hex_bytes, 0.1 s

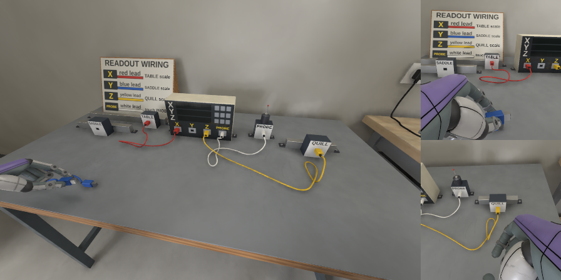R 335 129 175, -59 79 -14, 37 43 83, 15, tips 17 26 107, 17 68 108, 6 44 75, -10 40 66. L -385 315 240, 59 79 17, 8 16 -98, 0, tips 23 -53 121, 22 -76 128, 5 -40 64, -10 -38 58. Base. Camera 382, 0 58 82, 100 0 0

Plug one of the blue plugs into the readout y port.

800800800800800800D6C80080080080080080080080080080080080084C7EF7A4800800800FFF800800800800800800800800800800800800800800800
